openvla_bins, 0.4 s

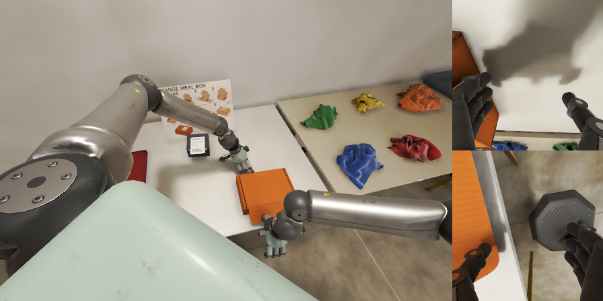R 162 331 656, -2 54 84, 14 83 -54, 106, tips 0 -62 145, 23 61 146, 0 62 146, -23 61 146. L 103 66 878, 42 50 76, -14 -79 60, 99, tips 0 59 145, 23 -58 147, 0 -57 147, -23 -57 147. Base. Head 32 53. Camera 783, 0 -60 -80

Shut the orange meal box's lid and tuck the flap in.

135 144 130 126 126 123 216 128 127 128 128 128 128 128 128 128 128 128 128 127 132 124 129 126 125 201 128 128 128 128 128 128 128 128 128 128 128 128 128 128 128 128 128
